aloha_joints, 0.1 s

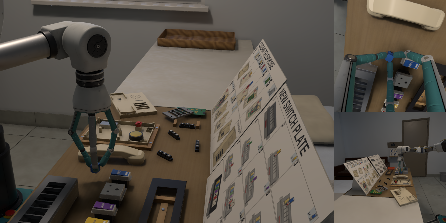R joints 79 66 -70 120 84 -96 65, 536 -328 830, 0 0 -100, 98 -22 0, 17, tips 0 -15 199, 13 7 199, -13 7 199. Torso joints 250. Camera 809 -1050 1295, -13 91 -40, 99 15 2
[1.373, 1.150, -1.218, 2.088, 1.474, -1.681, 1.130, 0.10, 0.000, -0.015, 0.199, 0.013, 0.007, 0.199, -0.013, 0.007, 0.199, 0.250]

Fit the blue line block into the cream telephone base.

[1.410, 1.040, -1.202, 2.078, 1.492, -1.743, 1.452, 0.01, 0.000, -0.010, 0.198, 0.005, 0.004, 0.197, -0.005, 0.003, 0.197, 0.250]
